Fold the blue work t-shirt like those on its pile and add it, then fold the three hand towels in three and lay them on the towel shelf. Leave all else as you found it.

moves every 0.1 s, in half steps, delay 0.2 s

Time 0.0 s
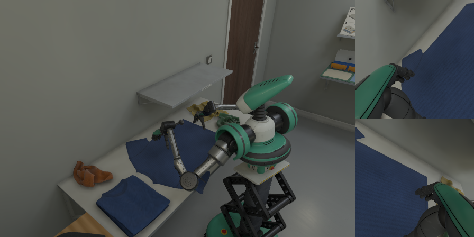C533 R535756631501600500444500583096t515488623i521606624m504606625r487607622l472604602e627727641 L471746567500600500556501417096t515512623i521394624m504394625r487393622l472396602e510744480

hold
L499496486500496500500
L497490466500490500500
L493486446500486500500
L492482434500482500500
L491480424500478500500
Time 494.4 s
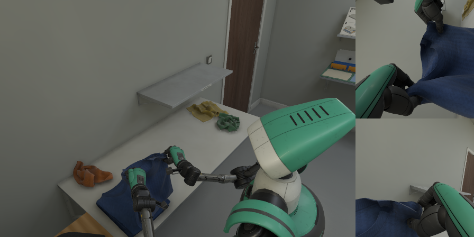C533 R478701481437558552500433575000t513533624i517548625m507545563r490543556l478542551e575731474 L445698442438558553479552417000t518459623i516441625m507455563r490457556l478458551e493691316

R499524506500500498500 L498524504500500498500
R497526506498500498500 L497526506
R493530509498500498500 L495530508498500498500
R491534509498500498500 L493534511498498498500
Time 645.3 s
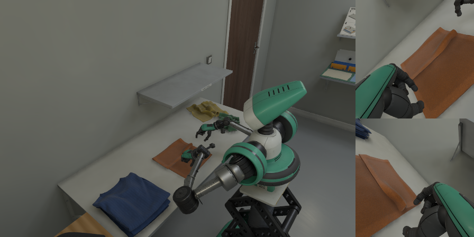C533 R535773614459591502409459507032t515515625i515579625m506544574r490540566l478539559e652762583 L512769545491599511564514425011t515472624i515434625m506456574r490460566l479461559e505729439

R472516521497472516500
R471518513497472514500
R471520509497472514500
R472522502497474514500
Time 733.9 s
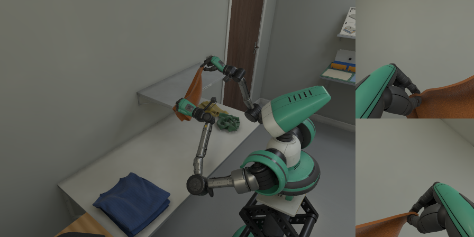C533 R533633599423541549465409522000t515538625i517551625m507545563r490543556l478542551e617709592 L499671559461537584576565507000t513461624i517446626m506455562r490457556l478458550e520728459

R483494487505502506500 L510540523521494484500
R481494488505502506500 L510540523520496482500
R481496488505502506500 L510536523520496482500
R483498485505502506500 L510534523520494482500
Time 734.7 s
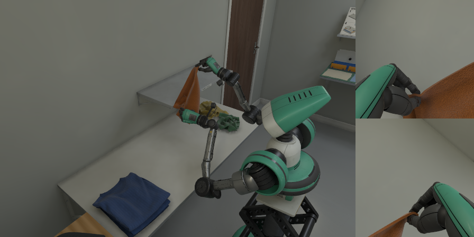C533 R524631594421530554474405516000t515538625i517551625m507545563r490543556l478542551e612710588 L504688569462518590588536530000t512461624i517446626m506455562r490457556l478458550e533744470

R483504487505502506500 L510524519519496484500e509502515
R485504489 L510522519517496484500e503496510
R487506491502502504500 L510520517517496486500e505498512
R489506493503502506500 L507518515515496489500e505498512
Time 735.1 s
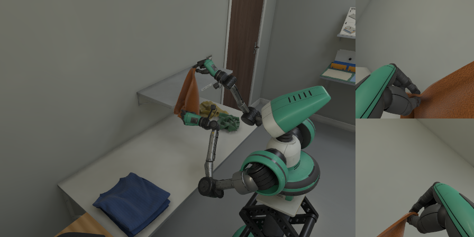C533 R521632592421527555477404515000t515538625i517551625m507545563r490543556l478542551e610711586 L505692573461511591590523536000t512461624i517446626m506455562r490457556l478458550e536746472

R487506493 L507516515513496489500e503496512
R489504493502500504500 L505512514513496489500e503494512
R491506493502500504500e502502502 L505512512513498489500e507500511
R491506493502502504500e507496507 L505512512511498491500
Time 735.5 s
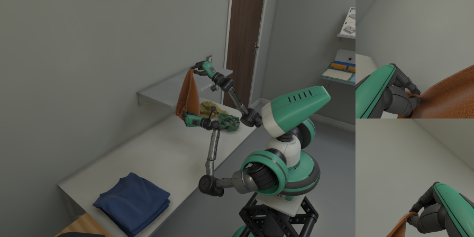C533 R519633590421524556480403514000t515538625i517551625m507545563r490543556l478542551e609713585 L507696577459505591591511540000t511461624i517446626m506455562r490457556l478458550e537745475

R494504497502502504500e507494507 L505510510509498491500
R496504496502500502500e507496505 L505508508507498493500
Re504498504
R500500498 L502502502
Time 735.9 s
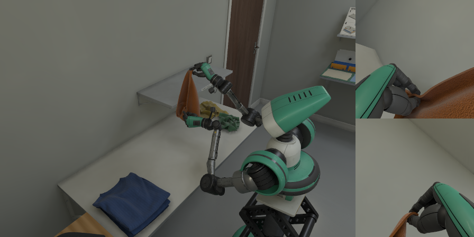C533 R517635589421521557483402512000t515538625i517551625m507545563r490543556l478542551e610713586 L507698579458500591591501542000t511461624i517446626m506455562r490457556l478458550e539746477

hold
hold
hold
hold
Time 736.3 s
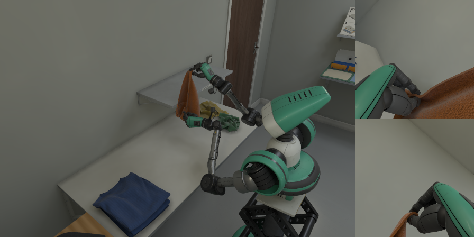C533 R516635589421521557483402512000t515538625i517551625m507545563r490543556l478542551e610712586 L508699579458500591591500542000t511461624i517446626m506455562r490457556l478458550e540746478

R502498500 L500498500502500500500
hold
R502498500 L502500500
R502498500 L502500500
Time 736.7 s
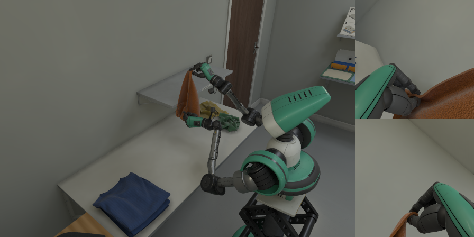C533 R517635589421521557483402512000t515538625i517551625m507545563r490543556l478542551e610712586 L508698580458500591591500542000t511461624i517446626m506455562r490457556l478458550e540746478

hold
hold
hold
hold
hold
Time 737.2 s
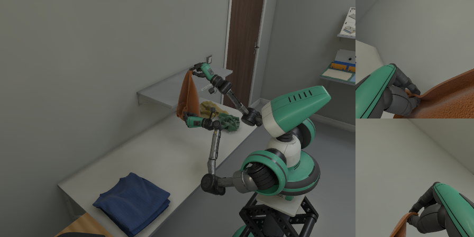C533 R517635589421521557483402512000t515538625i517551625m507545563r490543556l478542551e610712586 L508698580458500591591500542000t511461624i517446626m506455562r490457556l478458550e540746478

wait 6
Lt506479492i504525489l500500501
L498498498t505492496i502512495m500501504r500501502l501501503
L496498498t504511500i499490499m500501509r500501504l501502507
L496500498t504522501i498478499m500500508r500502509l501502507
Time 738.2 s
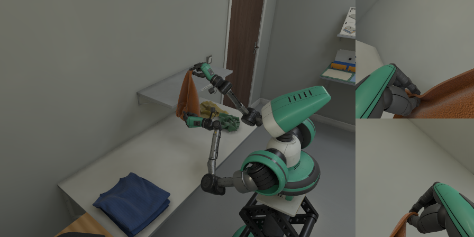C533 R517635589421521557483402512000t515538625i517551625m507545563r490543556l478542551e610712586 L508698580458500591591500542000t511461624i517446626m506455563r490457556l478458551e540746478

L496500496t504523501i497475499m500500506r500502507
L496500496t501515500i498483499m500501504l500501503
L496500496t500505500i500495500m500501503r500500502
L496500496m500500502l500500501
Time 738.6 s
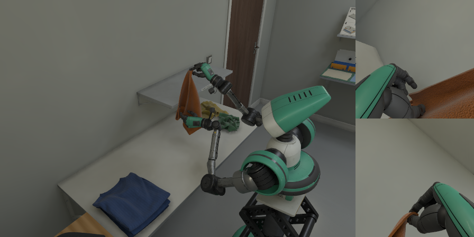C533 R517635589421521557483402512000t515538625i517551625m507545563r490543556l478542551e610712586 L507698579458499591591500542027t515482624i515424625m506456572r490460564l479461558e540746477

L496498496r500500501
L496498498t500499500i500501500
L496500498
L496500496
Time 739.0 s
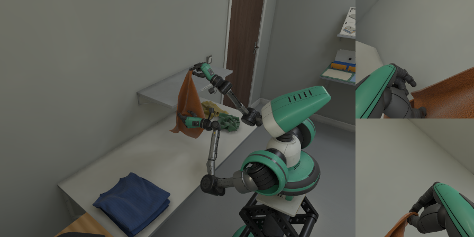C533 R517635589421521557483402512000t515538625i517551625m507545563r490543556l478542551e610712586 L506698579458500591591500542029t515484624i515423626m506456574r490460566l478461560e539746477

L496498496
L496498498
L496498498
hold
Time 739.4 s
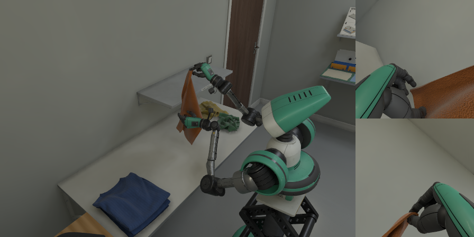C533 R517635589421521557483402512000t515538625i517551625m507545563r490543556l478542551e610712586 L505698578458500591591500542029t515483624i515423625m506456574r490460566l478461560e539746476

hold
hold
hold
hold
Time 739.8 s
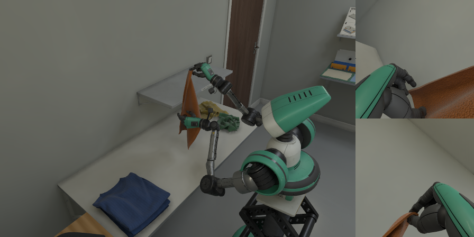C533 R517635589421521557483402512000t515538625i517551625m507545563r490543556l478542551e610712586 L504698578458500591591500542029t515483624i515423625m506456574r490460566l478461560e539746476

hold
hold
hold
hold
